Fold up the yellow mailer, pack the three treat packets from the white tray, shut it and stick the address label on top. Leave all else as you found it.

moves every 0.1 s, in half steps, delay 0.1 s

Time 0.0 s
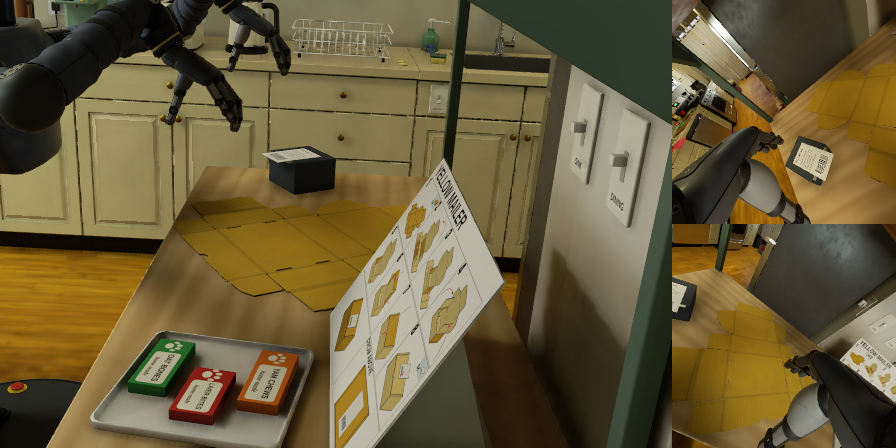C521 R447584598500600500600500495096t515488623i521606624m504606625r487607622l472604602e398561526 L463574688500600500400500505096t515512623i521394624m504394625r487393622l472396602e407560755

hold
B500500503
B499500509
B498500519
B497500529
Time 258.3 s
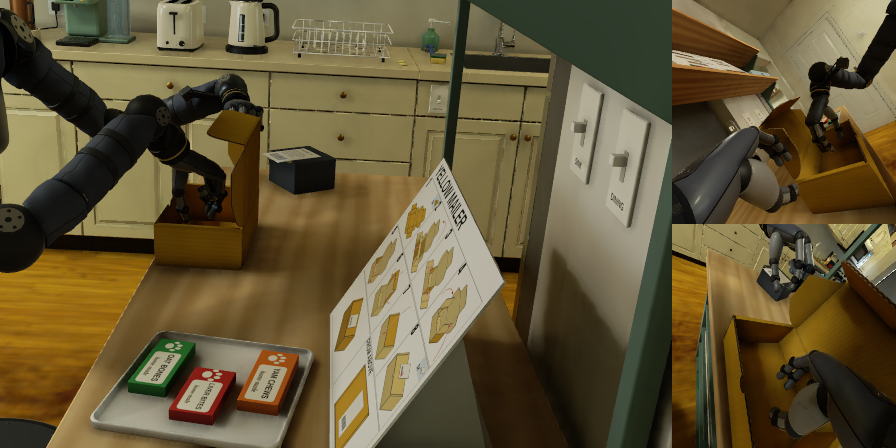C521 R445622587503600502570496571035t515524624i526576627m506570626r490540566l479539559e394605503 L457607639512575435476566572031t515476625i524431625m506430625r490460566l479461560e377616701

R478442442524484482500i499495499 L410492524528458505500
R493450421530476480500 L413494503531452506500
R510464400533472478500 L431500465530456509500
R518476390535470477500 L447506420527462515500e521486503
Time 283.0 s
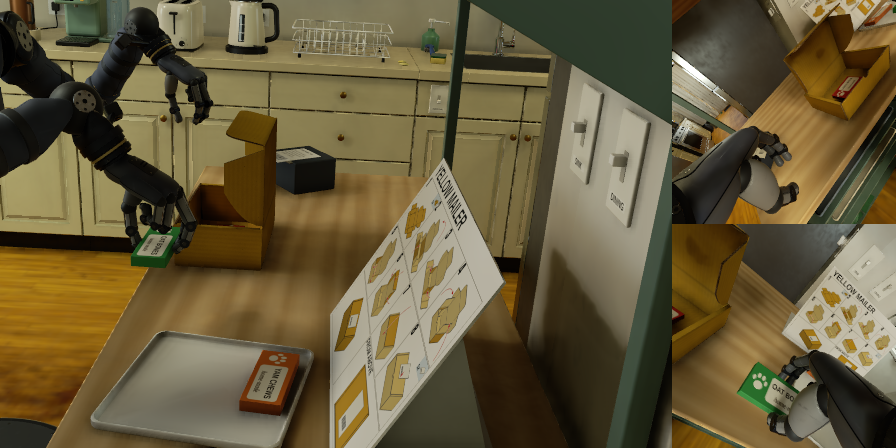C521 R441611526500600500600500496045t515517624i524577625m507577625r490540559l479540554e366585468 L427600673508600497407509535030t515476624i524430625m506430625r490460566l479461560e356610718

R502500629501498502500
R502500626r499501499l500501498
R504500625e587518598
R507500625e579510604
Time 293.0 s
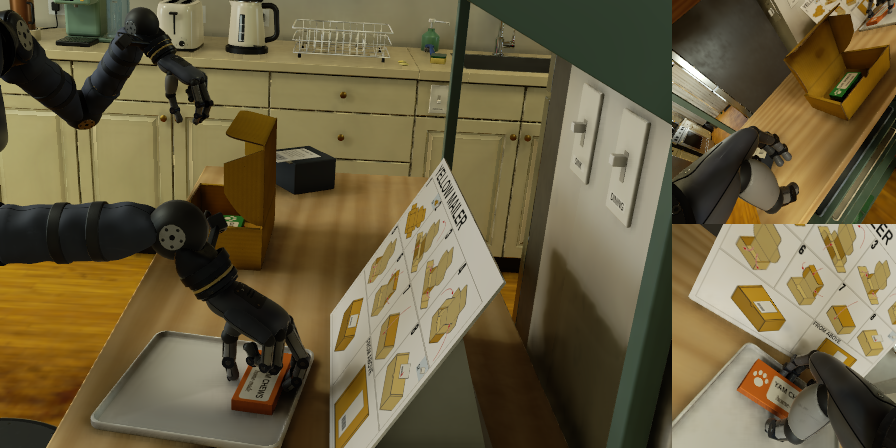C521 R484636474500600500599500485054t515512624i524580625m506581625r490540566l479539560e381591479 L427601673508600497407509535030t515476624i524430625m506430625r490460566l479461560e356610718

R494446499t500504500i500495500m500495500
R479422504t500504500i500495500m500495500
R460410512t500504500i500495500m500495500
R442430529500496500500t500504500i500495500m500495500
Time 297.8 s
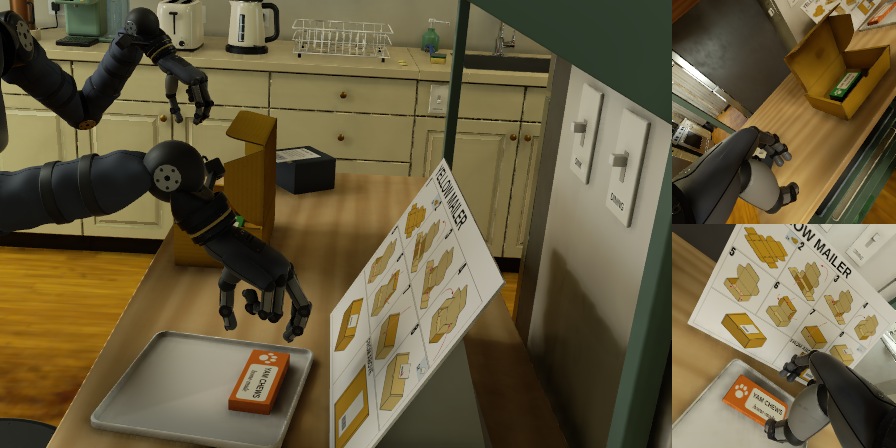C521 R484619473500600501599500485061t515509624i523585625m506585625r490540566l479539559e382585477 L427601673508600497407509535030t515476624i524430625m506430625r490460566l479461560e356610718

R501558502
R501522502
hold
hold
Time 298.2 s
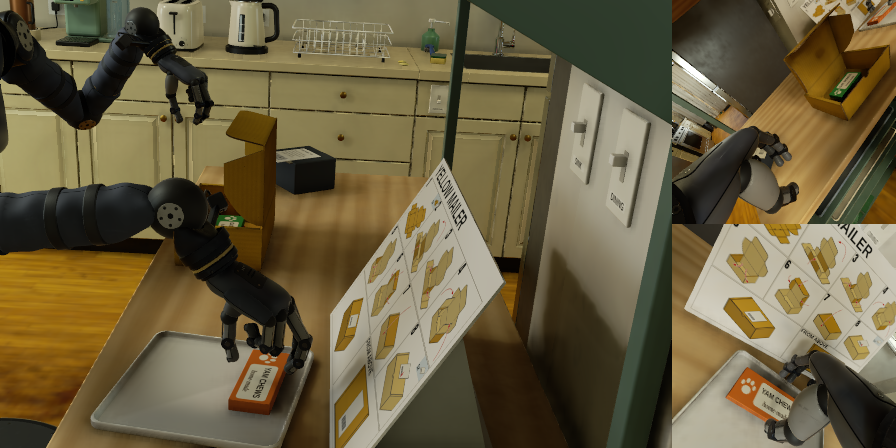C521 R485629473500600501599500484061t515509624i523585625m506585625r490540566l479539559e381589478 L427601673508600497407509535030t515476624i524430625m506430625r490460566l479461560e356610718

hold
hold
R499518503
R499534506
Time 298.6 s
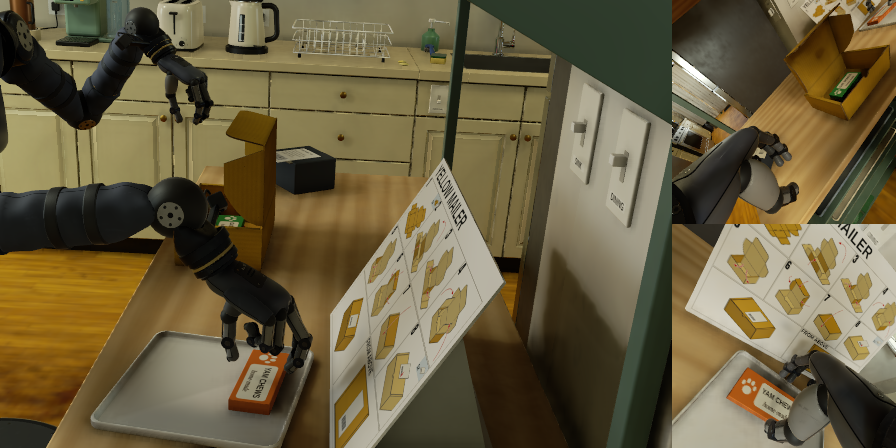C521 R485629473500600501599500484061t515509624i523585625m506585625r490540566l479539559e381589478 L427601673508600497407509535030t515476624i524430625m506430625r490460566l479461560e356610718

R498536504
R500528500
R500516500497500499500
hold
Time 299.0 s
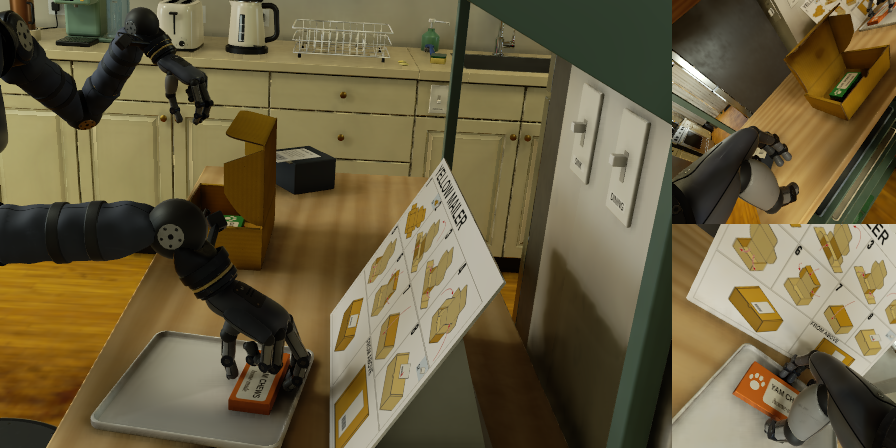C521 R484636473500600500599500484061t515509624i523585625m506585625r490540566l479539559e381592479 L427601673508600497407509535030t515476624i524430625m506430625r490460566l479461560e356610718

R500498500500500500500
R500498500
Rt500505500i500496500m500496500
Rt500506500i500495500m500495500
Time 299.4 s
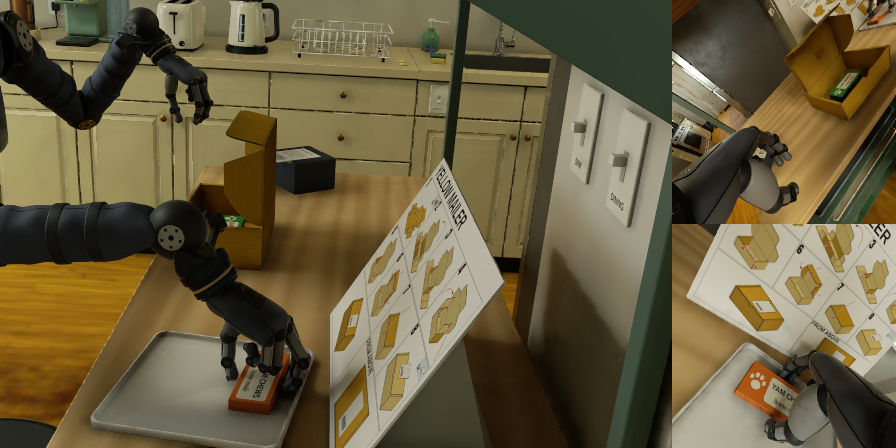C521 R484636474500600500599500484060t515510624i523584625m506584625r490540566l479539559e381592479 L427601673508600497407509535030t515476624i524430625m506430625r490460566l479461560e356610718

Ri500495500m500495500
Rt500505500i500495500m500495500
Ri500495500m500495500
Rt499500500i501500500m501500500
Rt500507500i500498500m500498500l500500499
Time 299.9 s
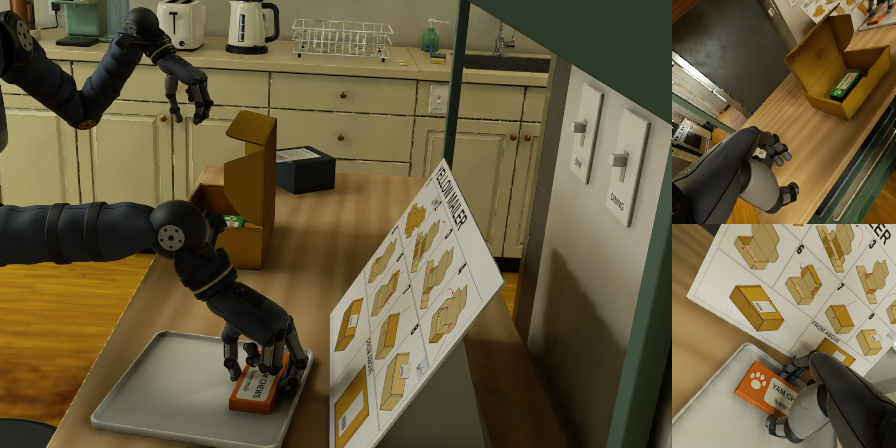C521 R484636474500600500599500484049t515514624i524578626m506578626r490540566l479539559e381592479 L427601673508600497407509535030t515476624i524430625m506430625r490460566l479461560e356610718

Rt501514498i499495499m500495498r500500497l500500497
Rt501518497i499492499m499492498l501500497
Rr500500497
Rt501517497i499490499m500490498r500500497l501501498
Rl500500498
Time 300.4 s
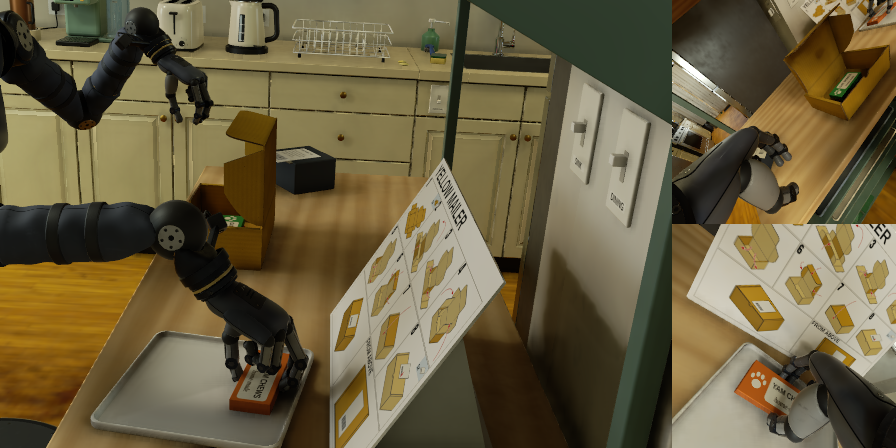C521 R484636474500600500599500484047t515516624i523578625m506578625r490540563l479539557e381592479 L427601673508600497407509535030t515476624i524430625m506430625r490460566l479461560e356610718

Rr500500497l500500498
Rr500500497l500500498
hold
R500496500r500501497l500501498
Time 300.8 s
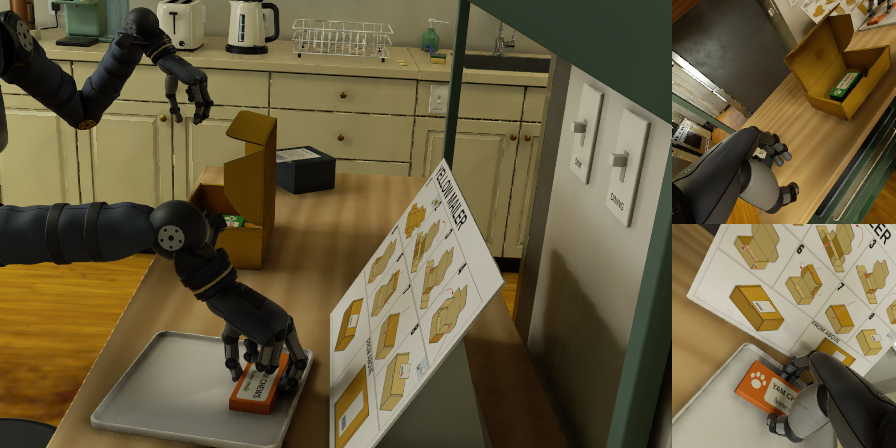C521 R484636474500600500599500484047t515516624i523578625m506578625r491540559l479540553e381592479 L427601673508600497407509535030t515476624i524430625m506430625r490460566l479461560e356610718

R498474501
R496446501
R479420504r499501499l500501499
R460408512500498500500e468466466
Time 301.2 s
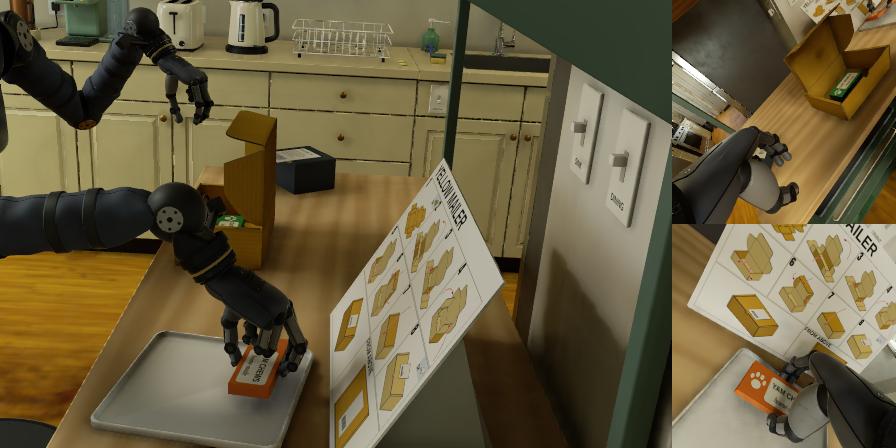C521 R484628474500600500599500484047t515516624i523578625m506578625r491541557l479541552e380590478 L427601673508600497407509535030t515476624i524430625m506430625r490460566l479461560e356610718

R441430530500496500500e452472460
R428460551501494502500r500501499e440482461
R416476576501492502500
R409482597501492502500
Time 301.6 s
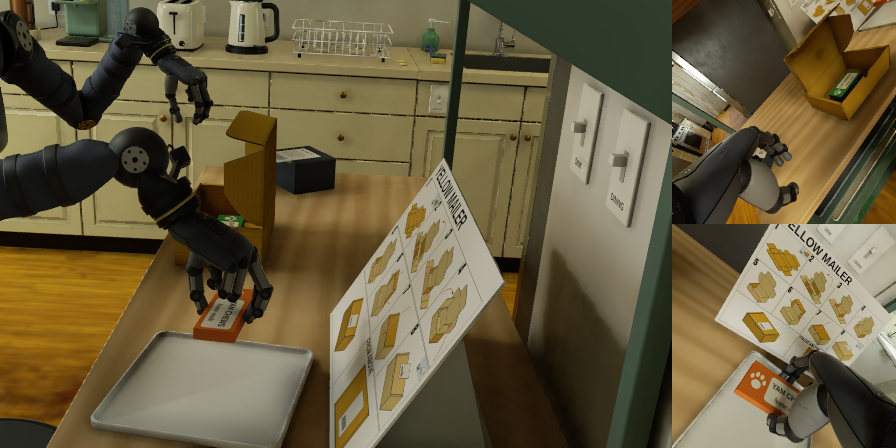C521 R468614485501600499599499488047t515516624i523578625m506578625r490542556l478542551e367584468 L427601673508600497407509535030t515476624i524430625m506430625r490460566l479461560e356610718

R406486616501492502500
R408488629501492502500
R417490635501494502500
R431494638501494502500
